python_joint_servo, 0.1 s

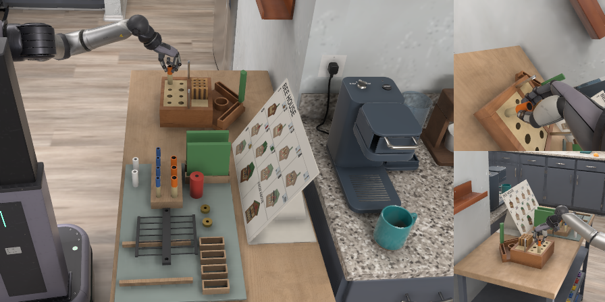R joints 57 1 -101 119 127 -77 -18, 244 -559 955, -1 -2 -100, -3 -100 2, 10, tips 12 27 104, 20 50 105, 5 49 105, -8 36 47. Torso joints 799. Base. Camera -1289 -403 1897, 74 -19 -65, -19 -98 6
arm.servo_j([0.996, 0.012, -1.756, 2.076, 2.224, -1.345, -0.319])
arm.gripper.move(0.010)
arm.move_thumb(0.012, 0.027, 0.104)
arm.move_index(0.020, 0.050, 0.105)
arm.move_middle(0.005, 0.049, 0.105)
arm.move_ring(-0.008, 0.036, 0.047)
torso.move(0.799)
base.move(0.000, 0.000, 0.000)

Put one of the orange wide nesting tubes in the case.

arm.servo_j([0.953, -0.014, -1.708, 2.058, 2.273, -1.293, -0.292])
arm.gripper.move(0.000)
arm.move_thumb(0.012, 0.029, 0.104)
arm.move_index(0.020, 0.049, 0.105)
arm.move_middle(0.005, 0.048, 0.105)
arm.move_ring(-0.008, 0.036, 0.048)
